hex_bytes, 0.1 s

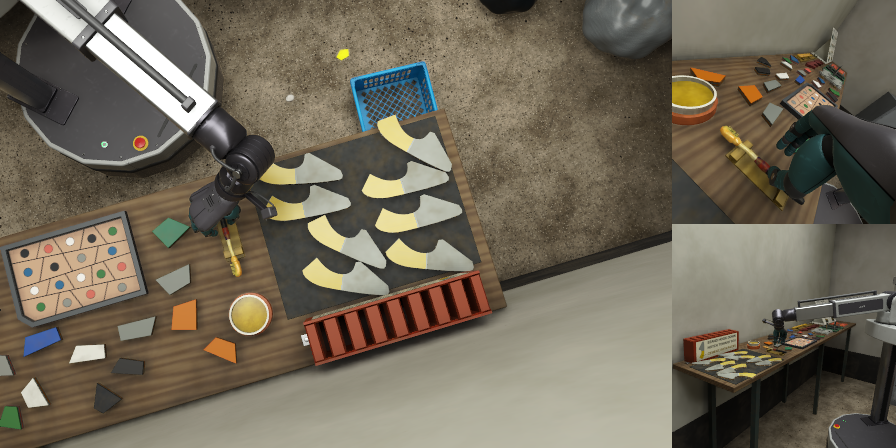R -237 1266 111, 3 99 -15, -87 -5 -48, 25, tips 15 27 122, 21 68 123, 4 67 123, -12 68 119, -28 70 108. Base. Camera 2144, 0 100 9, 100 0 0

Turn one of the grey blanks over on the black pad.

8127F38147FD7FA7FFBA98008008008008008008008008008008008008008008008D07CE800
